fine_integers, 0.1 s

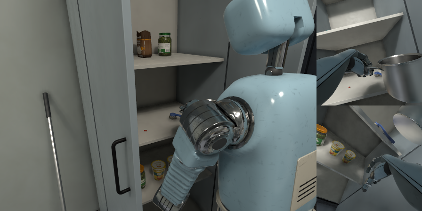R 383 -195 737, 8 -7 -99, 98 -17 9, 25, tips 16 52 128, 25 119 127, 5 67 96, -11 120 122, -27 130 106. L 444 -86 1022, 48 -44 -76, -86 -8 -50, 0, tips 17 -85 123, 24 -97 127, 6 -93 126, -11 -94 122, -27 -113 107. Camera -234 456 1373, 84 -42 -34, -45 -89 -2
38309,-19482,73719,23215,19523,287,2510,1637,5155,12786,2484,11914,12737,533,6715,9620,-1122,12030,12243,-2744,12963,10635,44368,-8570,102192,-20049,21045,-10718,0,1711,-8514,12346,2399,-9724,12657,649,-9279,12575,-1105,-9374,12230,-2701,-11336,10652

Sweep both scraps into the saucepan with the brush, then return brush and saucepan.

38315,-19463,73733,23212,19519,290,2458,1616,5171,12782,2479,11894,12734,534,6635,9539,-1125,12009,12241,-2736,12984,10628,42751,-9275,102177,-19985,21146,-10828,35,1770,-9208,12025,2330,-9117,12423,625,-9128,12541,-1107,-9455,12241,-2711,-11303,10667
